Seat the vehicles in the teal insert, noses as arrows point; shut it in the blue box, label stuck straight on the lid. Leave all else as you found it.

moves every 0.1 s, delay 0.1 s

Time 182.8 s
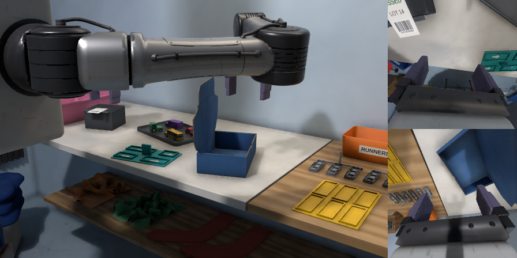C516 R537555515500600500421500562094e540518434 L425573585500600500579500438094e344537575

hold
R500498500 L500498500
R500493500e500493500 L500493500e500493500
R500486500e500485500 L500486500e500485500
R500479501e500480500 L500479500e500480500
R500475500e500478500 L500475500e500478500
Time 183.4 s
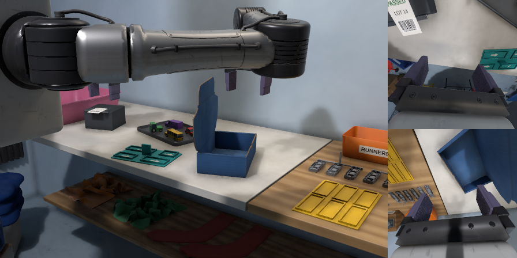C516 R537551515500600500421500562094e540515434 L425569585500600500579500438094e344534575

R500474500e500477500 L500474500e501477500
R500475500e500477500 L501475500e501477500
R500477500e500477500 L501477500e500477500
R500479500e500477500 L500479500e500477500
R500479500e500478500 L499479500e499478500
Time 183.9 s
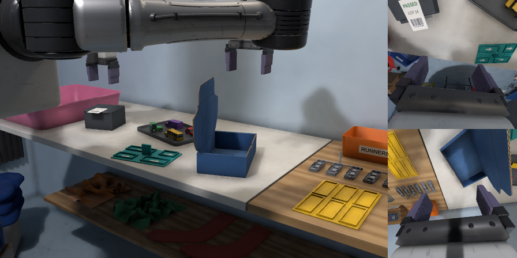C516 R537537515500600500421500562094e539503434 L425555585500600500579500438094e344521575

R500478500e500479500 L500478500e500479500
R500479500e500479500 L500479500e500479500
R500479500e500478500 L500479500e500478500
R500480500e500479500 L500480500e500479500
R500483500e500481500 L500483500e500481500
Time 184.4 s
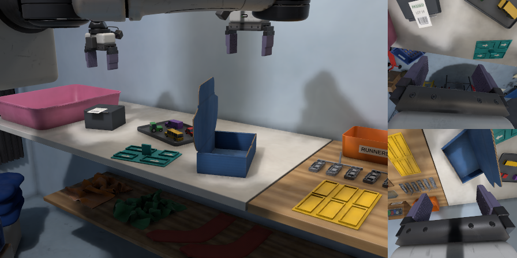C516 R537526515500600500421500562094e539491434 L425543585500600500579500438094e344509575

R500489500e500486500 L500490500e500486499
L500496500
R500500500
hold
hold
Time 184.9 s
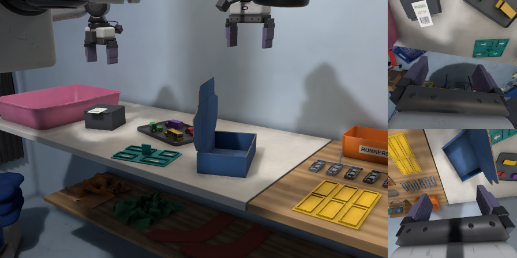C516 R537522515500600500421500562094e540485434 L425540585500600500579500438094e344504575

hold
R499501496500495500460 L498504495501504498460
R498503490500488500460 L496509488502509496460
R496506480500478500460 L492519477505516492460
R494508472500468500500 L489526468507523488460
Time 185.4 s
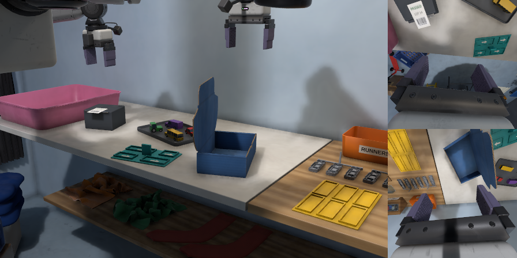C516 R537523512500600500414500551094e540486432 L424542582505600502573498431088e342505574

R492510464500459500500 L487532460508528486467
R491511461499454500460 L486533457508530485500
R492512459499452500463e502502462 L487532458507529485500
R491512460500452501500e501499459 L488528463507526486500
R491512459500452501500 L491520473505519490500e477502490
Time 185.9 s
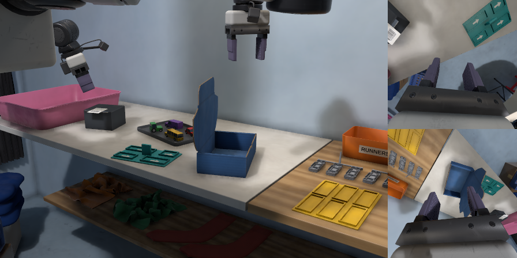C516 R532529492500600500404501473055e542488413 L417559561534594507528497404051e322511567

R492511459499452500500 L494512482503512494500
R492510461500452500500 L498504493502506497500
R491512461500452500500
R491511459499452500500
R492512459499452500500
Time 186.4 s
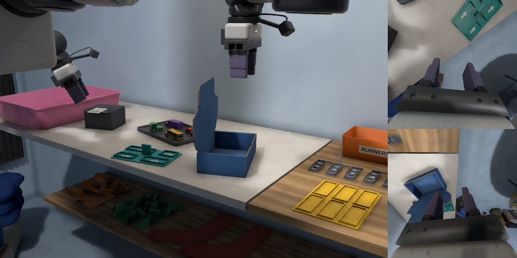C516 R528535470500600501462501407040e540488391 L415564554542591505512500401051e315512564

R492512460500451500500
R492511460500452500500
R492510463500457500500
R493509469500463500500
R495506479499473500500
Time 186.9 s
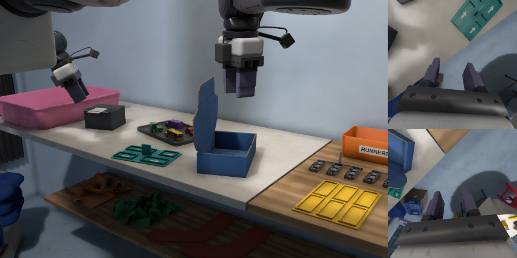C516 R523541449500600501546500411040e532488369 L415564554542591505512500401051e315512564

R497504487499483500500
R499502494500492500500
hold
hold
hold
B501500503
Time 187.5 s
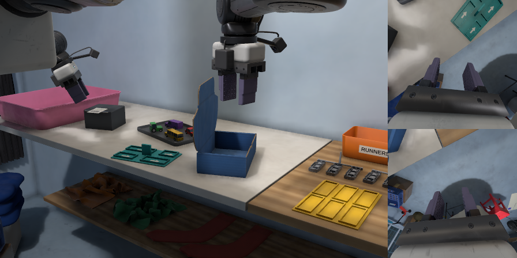C516 R522543444500600500564500423040e529487363 L415564554542591505512500401051e315512564

B503500512
B506500526
B509500539
B511499551
B514499560
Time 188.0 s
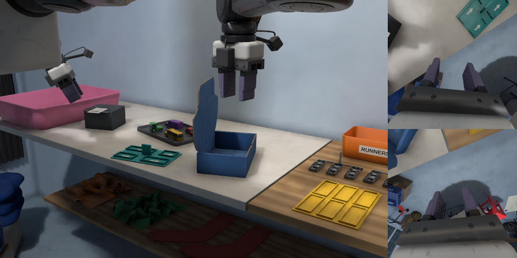C516 R523543455500600500569500428040e535487374 L408564557542591508519500402051e308512559

B516499568
B517497573
B517496575
B517496574
B516495571
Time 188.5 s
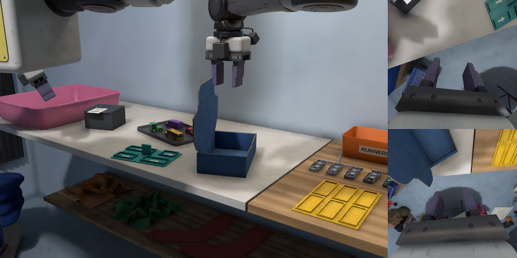C516 R521543493500600500585500448040e553487419 L384564563538591519543500410051e286512539

B514494565
B511494557
B509495547
B507496536
B504497522
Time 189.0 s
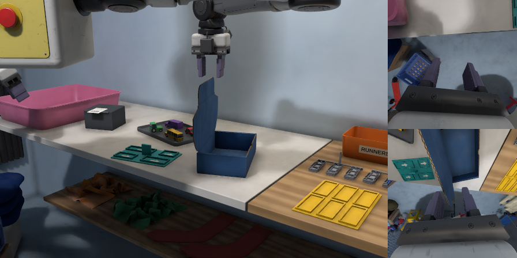C516 R512543525500600500595500469040e561487460 L363564561533591527563500422051e273512516

B502499509
hold
hold
hold
hold
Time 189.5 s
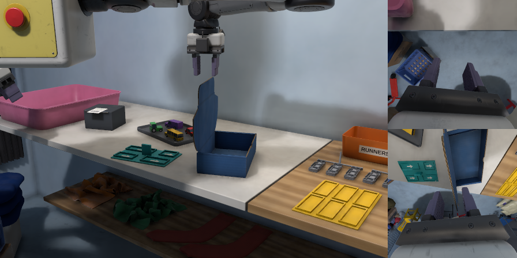C516 R510543530500600500596500473040e561487468 L359564560532591528566500425051e271512512

R501508501
R501518503500501500500
R501529502
R500534500
R500530500
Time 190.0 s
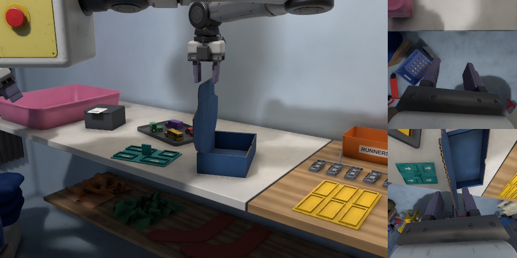C516 R510550531500600500596500472040e561488469 L359564560532591528566500425051e271512512

R500522500500500500460
R500512500
hold
hold
R500500500
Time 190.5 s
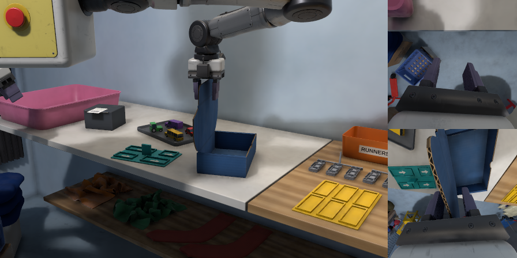C516 R510560531500600500596500472036e561491471 L359564560532591528566500425051e271512512

hold
hold
hold
hold
R501500503500505500500
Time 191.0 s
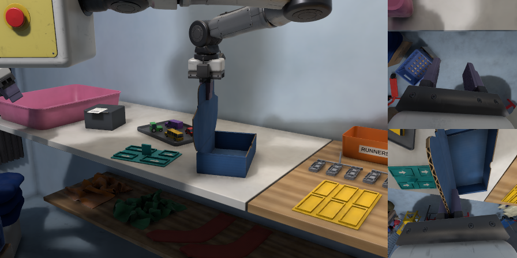C516 R510560531500600500596500472003e561491471 L359564560532591528566500425051e271512512

R503499506500511500500
R505499510500519500500
R507499512500525500500
R509500513500527500500
R510500513500528500500
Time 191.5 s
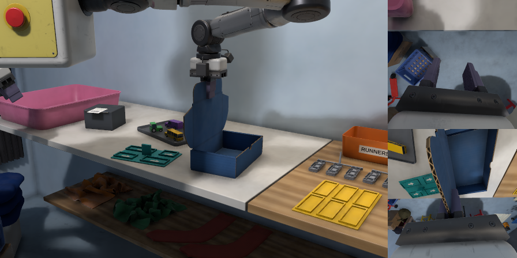C516 R512560535500600500585500448003e560491473 L359564560532591528566500425051e271512512

R511500511500528500500
R512500510500528500500
R514500509500528500500
R514499508500528500500
R515500505500528499500
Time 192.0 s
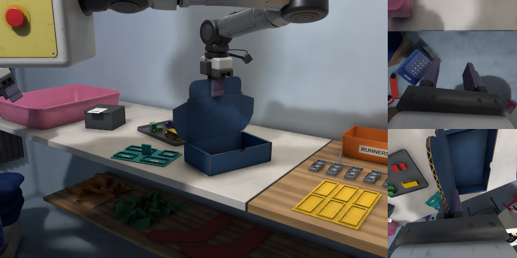C516 R518560541500600500547500412003e560492474 L359564560532591528566500425051e271512512

R516500504500528499500
R516500502500527500500
R516499501500527500500
R516500499500528500500
R515500497500528500500
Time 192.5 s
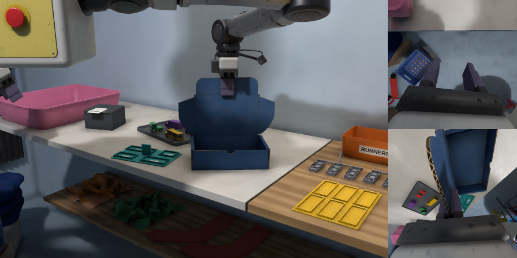C516 R527560543500600500496500400003e561491472 L359564560532591528566500425051e271512512

R515500495500528500500
R515500494500528500500
R514500493500528500500
R513500491500527500500
R512499489500527500500
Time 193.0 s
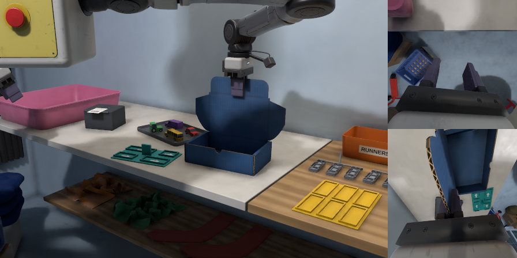C516 R535560540500600500445500416003e561489467 L359564560532591528566500425051e271512512

R511499489500527500500
R508500491500521500500
R505500494500514500500
R502500497499507500500
R501500499
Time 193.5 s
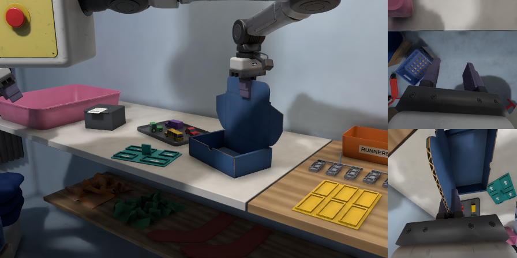C516 R540560535500600500415500448003e561486461 L359564560532591528566500425051e271512512

R500500500500500500500
hold
R500500500500500500521
hold
hold
hold
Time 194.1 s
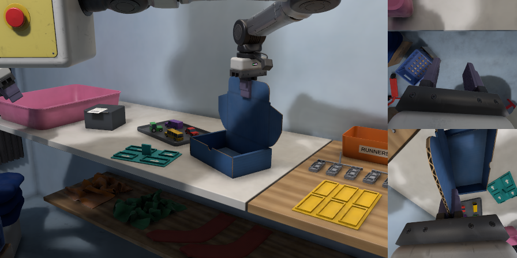C516 R540560535500600500414500448007e561486461 L359564560532591528566500425051e271512512

hold
hold
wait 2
R499499500
R499492500
R500483500
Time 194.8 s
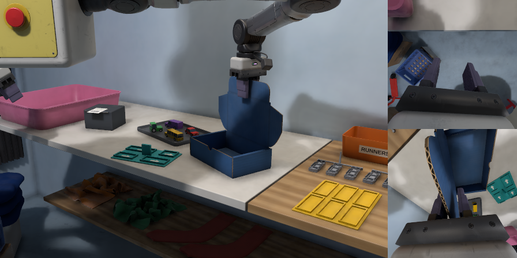C516 R540559535500600500415500448024e561486461 L359564560532591528566500425051e271512512

R500469500
R499459501500502500500
R493462510500512500500
R484473521500523500500
R476486533500535500500
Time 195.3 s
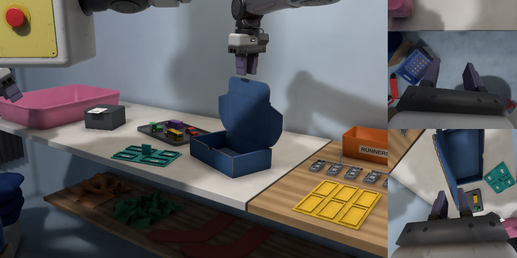C516 R538542538500600500409500459024e561484459 L359564560532591528566500425051e271512512

R471498541500543500500e497511548 Le500500500
R469506543500547500500
R469508544501548499526
R468517543500547500500
R467523544501547500500
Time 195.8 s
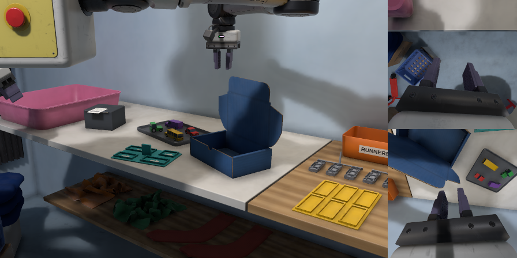C516 R522543560501600500408501539024e559490484 L359564560532591528566500425051e271512512

R468530543501545500500
R470535542501543500500
R471537541501542500500e473519544
R470537541501542500500
R470536542501542500500
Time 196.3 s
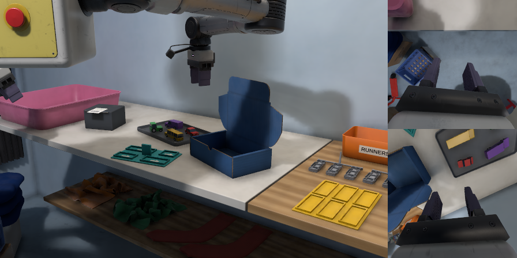C516 R505560583501600500466500594050e546501510 L359564560532591528566500425051e271512512

R470537541501542500500
R471537541501542500500
R471537540501542500500
R473535538501539500500e451519531
R476531534501534500500
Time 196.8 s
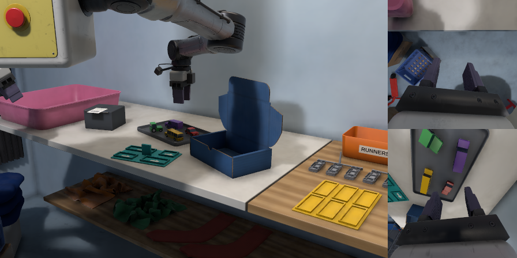C516 R489580605500600499543500590050e524514531 L359564560532591528566500425051e271512512

R483523525501525500500
R490515515501516500500
R497507507501508500500
hold
hold
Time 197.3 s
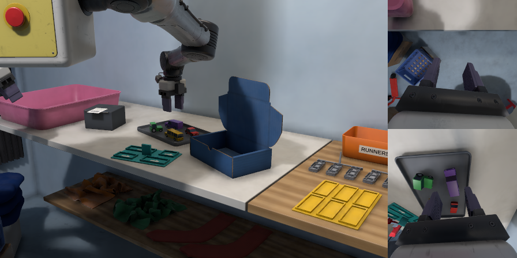C516 R482588615500600500571500571050e506519540 L359564560532591528566500425051e271512512

hold
hold
R501507499
R501516499500499499500
R501524499
R500528499500499500500
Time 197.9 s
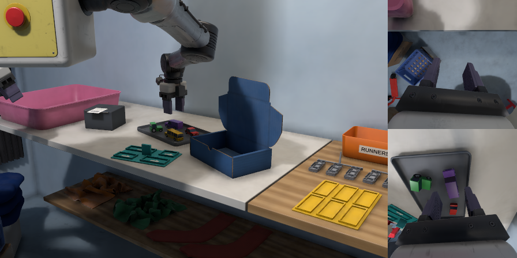C516 R483592615501600500570500571050e505521540 L359564560532591528566500425051e271512512

R500525499
R500519500
R501509501
hold
R500500500
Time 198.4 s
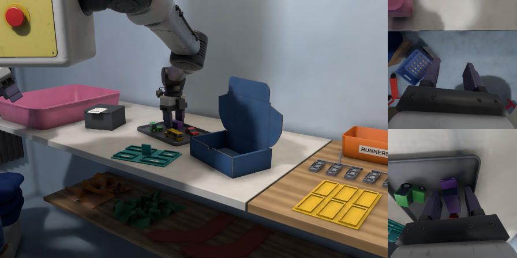C516 R482603614500600500570500572050e498526540 L359564560532591528566500425051e271512512

R500500500500500500469
hold
hold
hold
hold
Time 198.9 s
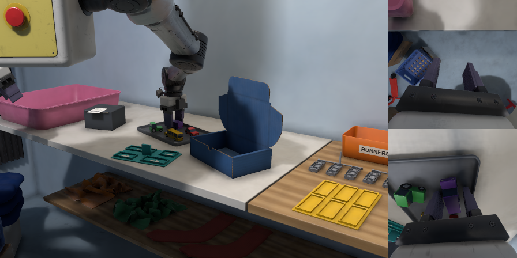C516 R482603615500600500570500572039e498526540 L359564560532591528566500425051e271512512

hold
hold
hold
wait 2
R500491500
R500481499500499500500
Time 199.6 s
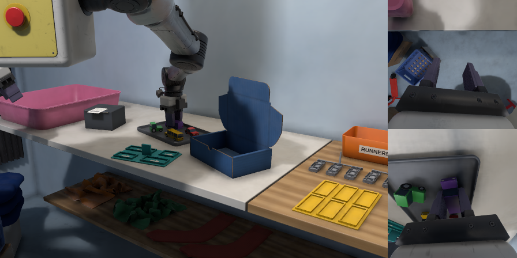C516 R482602614501600500570500572027e499526540 L359564560532591528566500425051e271512512

R500470494500493500500e528484496
R498465486500484500500
R497476473500469500500
R495491461499456500500
R494500454499451500500e533495480
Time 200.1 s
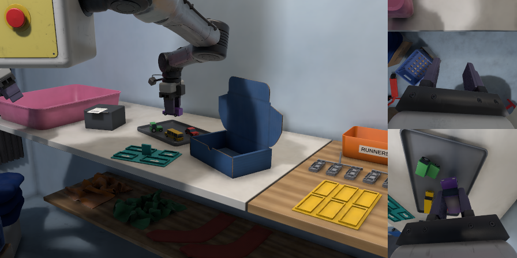C516 R481589606501600501541498591027e513519536 L359564560532591528566500425051e271512512

R493501454499449500500e530493480
R494500456499449500500e526494481
R494501455498449500500e523494482
R494501454498449500500e521493483
R494501455499449501500e519493484
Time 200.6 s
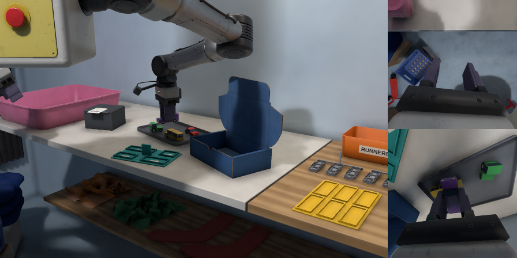C516 R478589582501600501450500587027e529516525 L359564560532591528566500425051e271512512

R494501455499449501500
R494501455499448500500
R494501455500449500500
R494501456500449500500e512492488
R495500456499449500500e510491491
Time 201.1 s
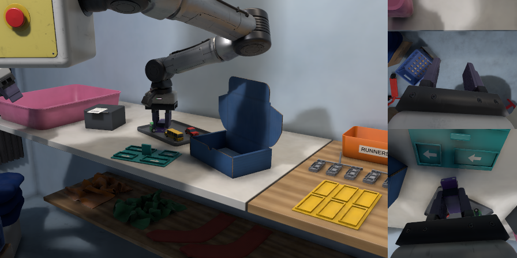C516 R475589557500600501400500509027e538513516 L359564560532591528566500425051e271512512

R495500456499450499500e509493491
R494500455499450499500e507496492
R494501456500450500500e506496493
R495507462500455500500e503501495
R496513469499464500500e500504498
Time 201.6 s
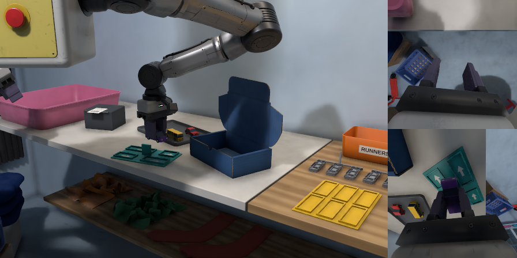C516 R472589534500600501435501424027e543510512 L359564560532591528566500425051e271512512

R497518482499479500500
R499518494
R500512499500499500500
hold
hold
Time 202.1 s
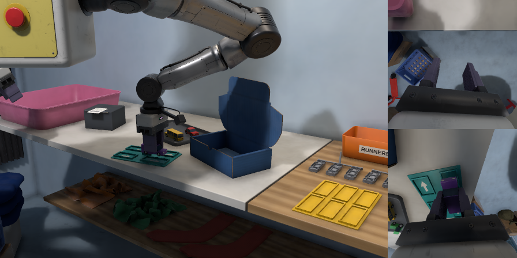C516 R471597527500600500457500410027e542513511 L359564560532591528566500425051e271512512

hold
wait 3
R500505501
R500510501
R500511501
R500509500
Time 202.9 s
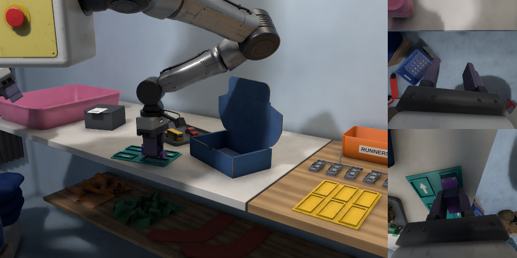C516 R471600527500600500457500410027e541514512 L359564560532591528566500425051e271512512

R500508500
R500507500
hold
R500501500
hold
hold
R500501500500500500512
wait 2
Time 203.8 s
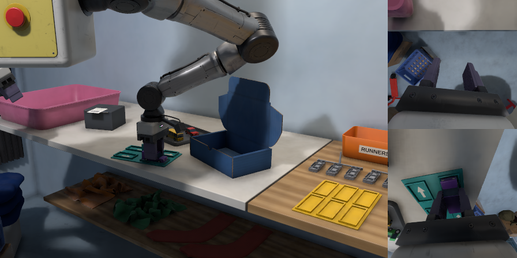C516 R471603527500600500457500410027e541516512 L359564560532591528566500425051e271512512

hold
hold
hold
R500495500
R500488500
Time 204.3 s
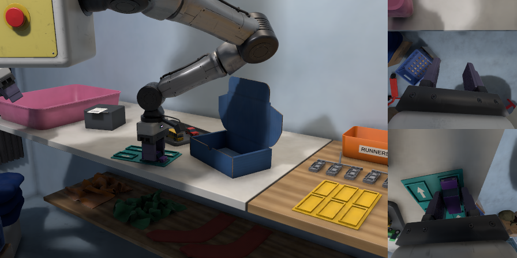C516 R471603527500600500457500410039e540516512 L359564560532591528566500425051e271512512

R501478502500497500500
R501467506500492500500
R503469515500481500507e504475507
R506483525500466500500e499476513
R507495532500457500500e495481515
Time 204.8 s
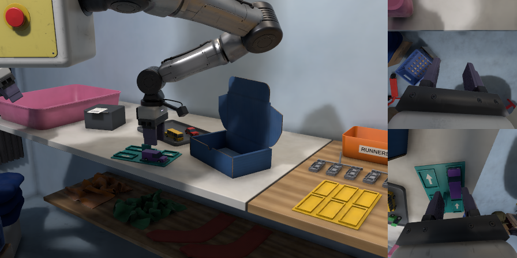C516 R472591530500600500471500404039e543508512 L359564560532591528566500425051e271512512

R507499534500453500500e492484516
R508499535500452500500e490484517
R508499535500452500500e491484516
R508499534500452500500e490484516
R508499534500452500500
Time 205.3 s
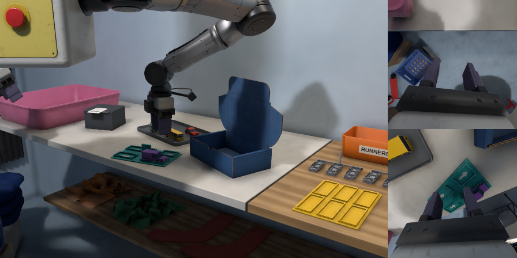C516 R476589548500600500553500415046e539499521 L359564560532591528566500425051e271512512

R508499534500452500500
R508499534501452500500
R507500534501452500500
R508499535500452500500e491501509
R507499533500455500500e492505507
